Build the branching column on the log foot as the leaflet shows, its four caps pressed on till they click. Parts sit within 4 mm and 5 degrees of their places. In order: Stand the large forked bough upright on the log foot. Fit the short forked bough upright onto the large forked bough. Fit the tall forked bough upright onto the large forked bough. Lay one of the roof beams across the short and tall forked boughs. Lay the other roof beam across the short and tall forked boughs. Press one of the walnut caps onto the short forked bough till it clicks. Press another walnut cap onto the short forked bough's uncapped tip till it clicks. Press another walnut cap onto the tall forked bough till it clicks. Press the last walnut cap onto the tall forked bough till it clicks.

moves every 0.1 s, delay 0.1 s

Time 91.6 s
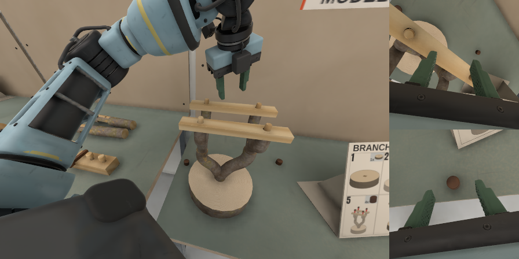C537 R602612258508580559599500487065e607581150 L528533342525591534594469513054e444513336 E541536

L502499501513525502500
L502499501513525502500
L502498500513525502500
L502498500512525502500
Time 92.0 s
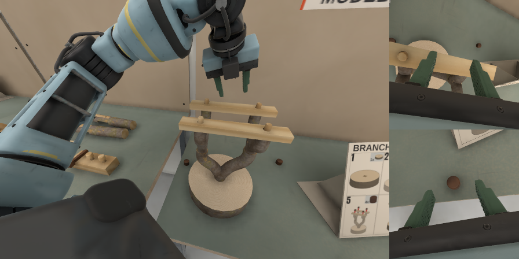C537 R602612259508580559599500487065e607581150 L529532342536584540592474471054e439515337 E541536

L502499500512525502500e485505501
L502499499513525502500
L502498499513525502500
L502499499512524502500
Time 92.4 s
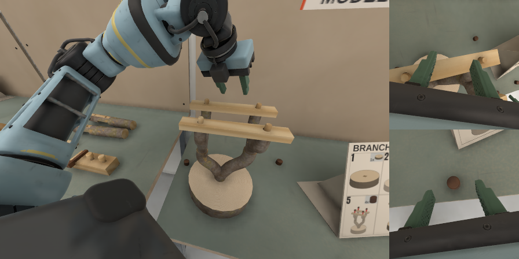C537 R602612259508580560599500487065e607581150 L530532342549577540574486434054e433518338 E541536

L502499499511522502500
L501499499509519502500
L501499499507514501500
L501500500504508500500
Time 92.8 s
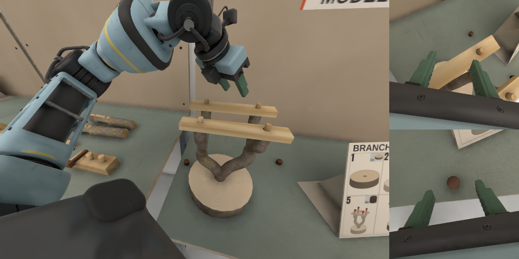C537 R602612259508580559599500487065e607581150 L530531342558573535553499415054e429521338 E541536

L500500500
hold
hold
E498501
E482507
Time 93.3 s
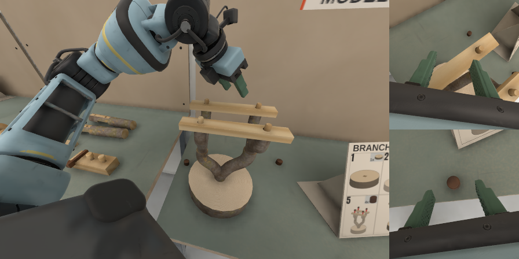C537 R602612259508580559599500487065e608581150 L530531342559573535551500414054e428522338 E541536

E455516
E429525
E420529
E434524
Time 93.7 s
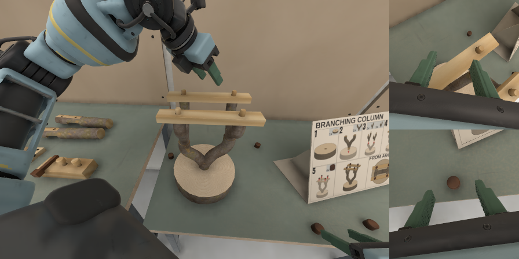C542 R592610284493580560599500511065e623579180 L502529347549573548570500429054e404520319 E527541

hold
hold
hold
hold
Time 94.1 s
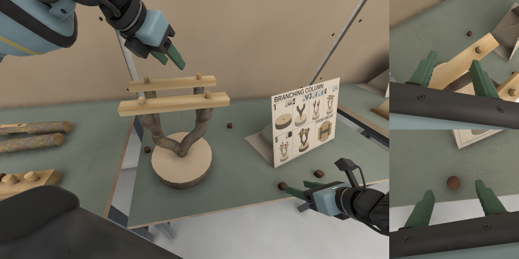C544 R584609296485580558597500524065e629578197 L486528346542573554579500439054e393519305 E519544

hold
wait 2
R497509507500499500481
R494518514500499500475
R495521514e493512510
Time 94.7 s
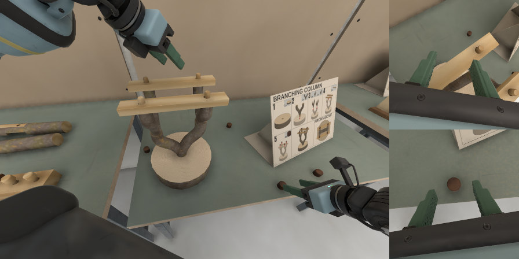C544 R583613299485580558597500525043e627581200 L486528346542573554579500439054e393519305 E519544

R497520509
R498518505
R498517502
R499510501
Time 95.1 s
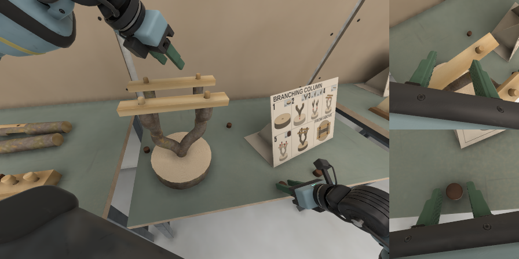C544 R581622302485580558597500525040e625585202 L486529346542573554579500439054e393519305 E519544

hold
hold
R500500499500500500460
hold
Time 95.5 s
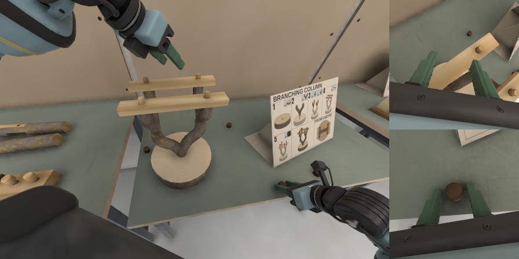C544 R581622302485580558597500525036e625585202 L486529346542573554579500439054e393519305 E519544

hold
hold
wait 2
R498484501
R494468501500498500500
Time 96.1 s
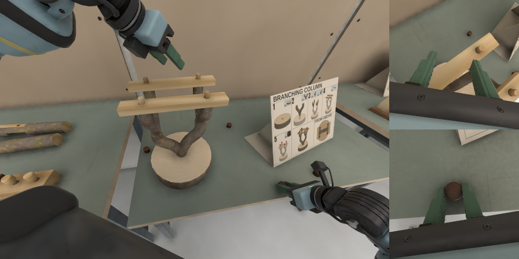C544 R581622302485580558597500525026e625585202 L486529346542573554579500439054e393519305 E519544

R483459502500495500500 L500500500
R472455503500492500500
R467452504500490501500
R465451504500490501500e496489538
